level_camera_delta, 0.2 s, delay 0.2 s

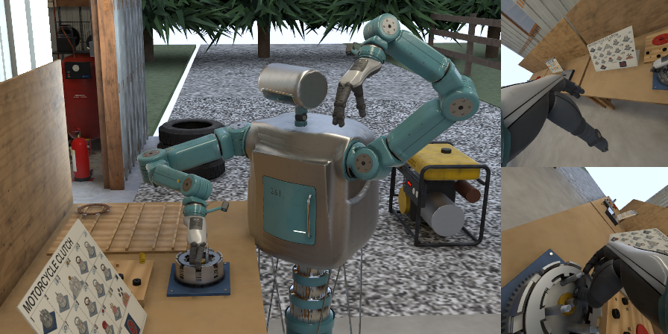R -145 713 1484, -6 100 -6, 4 -5 -100, 5, tips 18 32 107, 18 60 108, 7 44 69. L 237 280 1400, 0 100 0, 63 0 78, 96, tips 15 12 123, 21 -106 124, 4 -106 125. Base. Camera 776, 0 28 96, 100 0 0

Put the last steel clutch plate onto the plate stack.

R500500500500500500506t500496501i500504500m500500500 L500500500 B500500500
